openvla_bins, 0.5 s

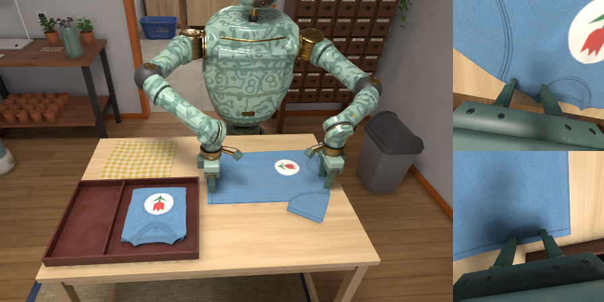R -50 109 1024, -2 80 60, 6 60 -80, 49. L 338 98 1048, -1 80 60, -7 -60 80, 49. Base. Camera 1479, 2 -80 -60

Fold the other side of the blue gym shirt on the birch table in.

128 131 130 128 128 128 114 128 130 130 128 128 128 115 128 128 128
